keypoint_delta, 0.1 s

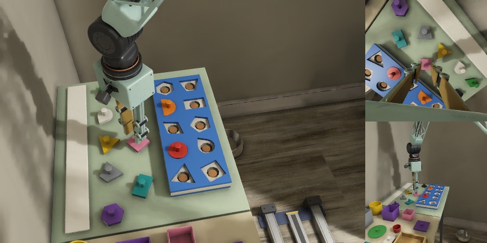R -135 797 596, 0 100 0, -73 0 69, 34. Camera 1644, 0 79 62, 100 0 0

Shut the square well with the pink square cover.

R500511500
